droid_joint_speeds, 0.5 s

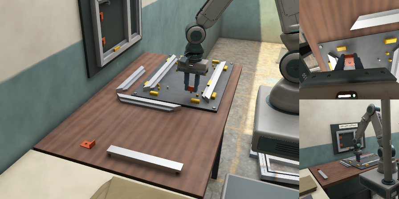R joints 16 18 23 131 -12 33 -68, 424 30 63, 0 0 -100, 100 -10 0, 27. Torso joints 458. Camera 221 1032 588, 31 -81 -50, -94 -35 -1

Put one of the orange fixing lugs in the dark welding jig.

[0.09, 0.06, -0.02, -0.02, -0.04, -0.04, -0.18, 1.00, 0.000]
